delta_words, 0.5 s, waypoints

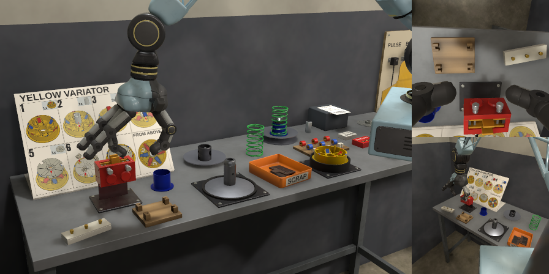R -158 381 986, -11 99 -4, -88 -11 -46, 56, tips 0 -40 164, 30 124 157, 0 40 167, -30 124 157. Camera 568, 0 33 94, 100 0 0

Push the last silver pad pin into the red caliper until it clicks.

R right 8 up 31 near 12 tipaway 2 tipright 6 open 2t500499502i500500500m500501502r500500500
